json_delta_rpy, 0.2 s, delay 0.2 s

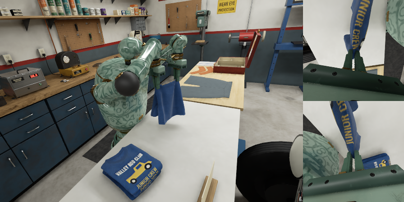R 353 -63 315, 2 5 -100, 92 -39 0, 8. L 414 88 313, -1 -5 -100, -92 40 -1, 8. Base. Camera 732 -768 631, -46 77 -45, 88 48 -8

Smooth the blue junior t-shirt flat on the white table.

{"right": {"position": {"x": -1.5, "y": -4.1, "z": 0.3}, "rotation": {"roll": 0.0, "pitch": 0.0, "yaw": 3.4}, "grip": 0.08}, "left": {"position": {"x": -12.3, "y": -1.1, "z": 0.9}, "rotation": {"roll": 0.0, "pitch": -0.1, "yaw": 3.4}}}
